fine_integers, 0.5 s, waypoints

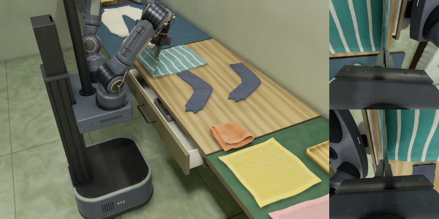R 365 11 251, -29 1 -96, 96 -1 -29, 3. L 366 228 250, -29 0 -96, -96 1 29, 4. Base. Camera -198 -1465 1032, 31 75 -59, 92 -40 -4
36511,1110,25088,-20667,-20521,3045,256,36644,22841,25011,20544,-20709,-3079,384,0,0,0

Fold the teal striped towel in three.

45808,912,18878,-20871,-20701,2814,80,46015,22828,18889,20668,-20822,-2845,135,-2,-6,0
